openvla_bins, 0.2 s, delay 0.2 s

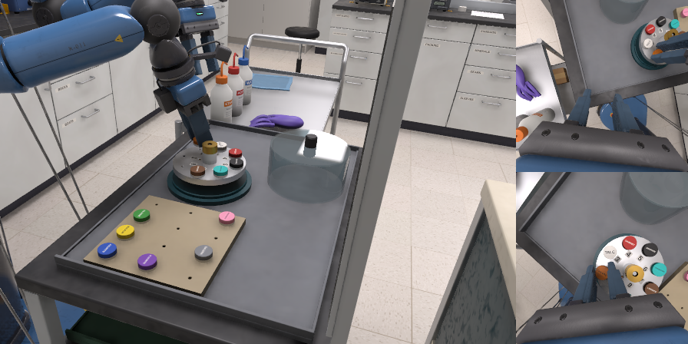R -109 -70 778, 22 74 64, 57 44 -70, 23. L -117 -227 905, 21 94 28, -66 34 -67, 40. Base. Camera 417, 6 -87 -50

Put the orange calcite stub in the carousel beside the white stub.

128 131 130 128 128 128 46 128 128 128 128 128 128 107 128 128 128
